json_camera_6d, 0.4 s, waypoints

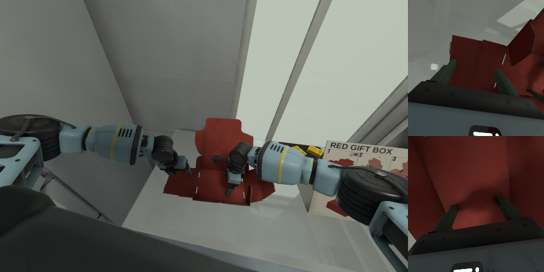R 109 220 635, -13 75 65, 11 -64 76, 90. L -115 172 637, 14 61 78, 99 -2 -17, 87. Base. Head 14 40. Camera 594, 0 -76 -65
{"right": {"position": [0.109, 0.220, 0.635], "rotation": [-0.985, -0.172, -0.007, 0.107, -0.643, 0.759], "gripper": 0.090}, "left": {"position": [-0.115, 0.172, 0.637], "rotation": [0.085, -0.790, 0.607, 0.986, -0.021, -0.166], "gripper": 0.087}, "base": [0.000, 0.000, 0.000], "head": [0.245, 0.705]}

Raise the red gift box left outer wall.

{"right": {"position": [0.110, 0.233, 0.646], "rotation": [-0.984, -0.177, -0.008, 0.110, -0.643, 0.758], "gripper": 0.090}, "left": {"position": [-0.132, 0.191, 0.651], "rotation": [0.137, -0.644, 0.753, 0.989, 0.054, -0.134], "gripper": 0.110}, "base": [0.000, 0.000, 0.000], "head": [0.247, 0.705]}
